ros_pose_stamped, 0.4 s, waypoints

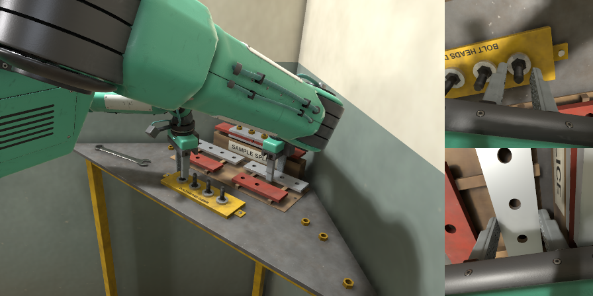R 725 -113 878, -1 0 -100, 100 0 -1, 50. L 523 78 898, 0 0 -100, 39 92 0, 30. Base. Camera -83 -532 1403, 71 55 -45, 63 -78 4
right_pose: {position: {x: 0.7246, y: -0.1125, z: 0.8783}, orientation: {x: -0.707, y: -0.707, z: 0.001, w: 0.003}}
right_gripper: {position: 0.0496}
left_pose: {position: {x: 0.5228, y: 0.0779, z: 0.8981}, orientation: {x: -0.200, y: -0.980, z: -0.001, w: 0.002}}
left_gripper: {position: 0.0300}
base: {forward: 0.0000, left: 0.0000, turn_left: 0.000}

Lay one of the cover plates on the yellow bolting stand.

right_pose: {position: {x: 0.7247, y: -0.1127, z: 0.8790}, orientation: {x: -0.708, y: -0.707, z: 0.002, w: 0.004}}
right_gripper: {position: 0.0402}
left_pose: {position: {x: 0.5225, y: 0.0776, z: 0.9097}, orientation: {x: -0.201, y: -0.980, z: -0.001, w: 0.003}}
left_gripper: {position: 0.0301}
base: {forward: 0.0000, left: -0.0001, turn_left: 0.000}
